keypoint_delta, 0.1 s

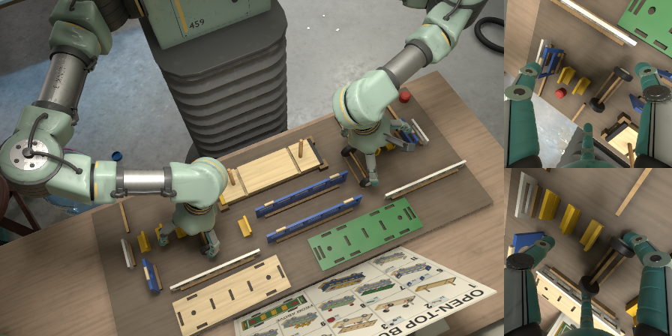R -224 857 259, -32 94 -12, 87 34 36, 117, tips 0 -64 150, 61 30 148, -61 31 148. L 215 808 439, 32 94 13, -11 17 -98, 142, tips 0 82 147, 71 -41 147, -71 -41 147. Base. Camera 914, -8 89 44, 100 9 0

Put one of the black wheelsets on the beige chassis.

R507473509512504504487494494t500500500i487497502m514497502 L500500500 B500500500
